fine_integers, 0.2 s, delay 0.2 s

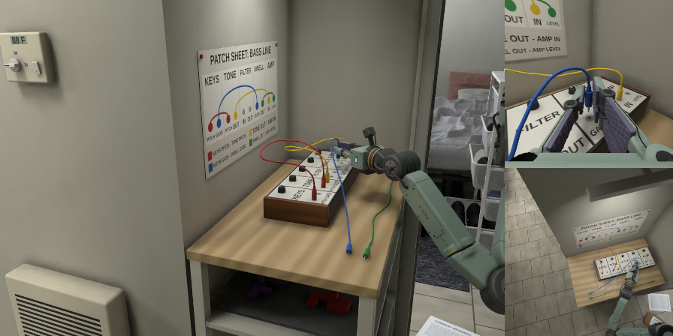R 673 127 113, 95 -30 -8, -30 -95 1, 11. Base. Camera -43 1181 484, 69 -65 -32, -70 -72 -3
67307,12666,11295,21428,-3190,19712,1100,0,0,0

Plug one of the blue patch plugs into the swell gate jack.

67067,12480,10140,21473,-3129,19598,4,0,-3,4
